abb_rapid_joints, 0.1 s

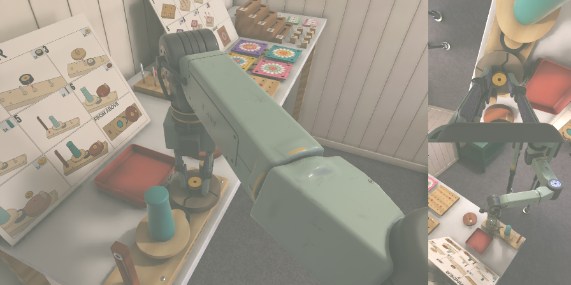R joints -29 102 87 90 79 93 29, 751 -163 64, 0 0 -100, 100 -2 0, 29. Torso joints 572. Camera 693 228 485, 4 -76 -64, -100 -6 1
MoveAbsJ [-28.8,101.5,87.0,90.3,78.5,92.8,29.1], vmax, fine, tool0;
g_MoveTo 28.9;
Set_torso [571.8];

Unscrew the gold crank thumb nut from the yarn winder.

MoveAbsJ [-28.7,100.3,85.7,90.3,79.7,94.0,55.3], vmax, fine, tool0;
g_MoveTo 39.9;
